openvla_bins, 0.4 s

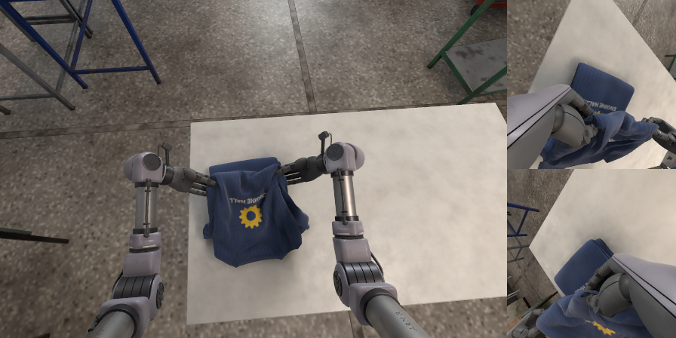R 83 8 777, -97 25 4, 6 6 100, 0, tips 12 43 122, 21 57 125, 5 60 126, -11 51 120, -30 54 109. L -129 45 761, 96 28 2, 4 -6 -100, 0, tips 14 -44 122, 22 -60 126, 5 -59 126, -11 -54 123, -29 -52 109. Base. Camera 881, 0 -36 -93

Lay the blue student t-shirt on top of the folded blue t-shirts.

126 117 145 111 140 142 0 128 128 128 128 128 128 128 128 128 128 128 128 128 128 128 125 117 145 111 114 115 0 128 128 128 128 128 128 128 128 128 128 128 128 128 128 128 128 128 128
